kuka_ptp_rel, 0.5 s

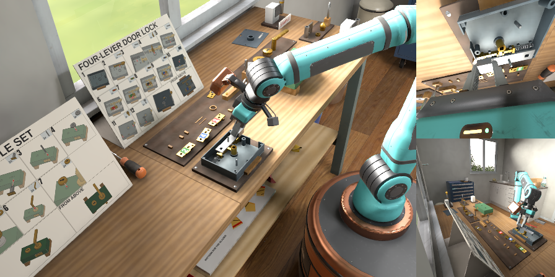R joints -58 -12 116 -17 61 54, 384 414 932, 36 9 -93, -18 98 2, 30. Camera -285 1117 1737, 57 -50 -65, -69 -72 -5

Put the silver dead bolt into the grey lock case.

PTP_REL {A1 -2.17, A2 -1.71, A3 2.56, A4 -0.39, A5 0.81, A6 2.36}
GRIP(0.0)
